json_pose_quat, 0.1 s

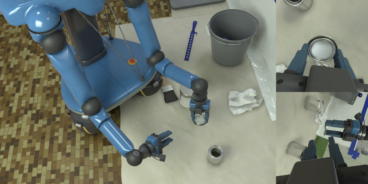R 539 18 192, -6 94 -32, -42 27 87, 30. L 552 214 166, 17 -9 -98, -80 -59 -8, 58. Camera 1142 -444 1576, -53 29 -80, 60 79 -11
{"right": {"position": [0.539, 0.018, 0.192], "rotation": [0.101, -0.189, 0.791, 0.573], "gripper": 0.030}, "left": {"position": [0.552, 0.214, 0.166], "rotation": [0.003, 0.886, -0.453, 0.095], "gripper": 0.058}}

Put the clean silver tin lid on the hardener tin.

{"right": {"position": [0.548, 0.027, 0.208], "rotation": [0.061, -0.198, 0.789, 0.578]}, "left": {"position": [0.548, 0.182, 0.201], "rotation": [0.006, 0.858, -0.497, 0.130], "gripper": 0.046}}
